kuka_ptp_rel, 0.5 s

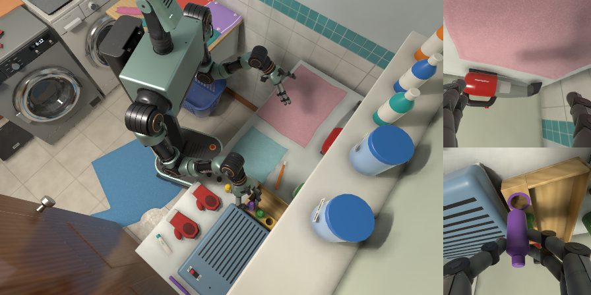R joints 8 7 127 -12 -105 -61, 501 -329 981, 48 -32 -82, 56 83 1, 22, tips 0 -20 145, 12 19 146, -12 19 146. L joints -1 1 136 0 -85 -89, 519 241 1017, 76 0 -64, -1 100 0, 126, tips 0 75 145, 12 -74 147, -12 -74 147. Torso joints 736. Base. Camera 444 -526 2033, -12 35 -93, 94 33 0

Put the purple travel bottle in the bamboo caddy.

R: PTP_REL {A1 -1.84, A2 -2.56, A3 -1.46, A4 -2.31, A5 3.55, A6 -0.56}
R: GRIP(7.8)
L: PTP_REL {A1 -0.05, A2 0.31, A3 0.04, A4 0.21, A5 0.03, A6 0.25}
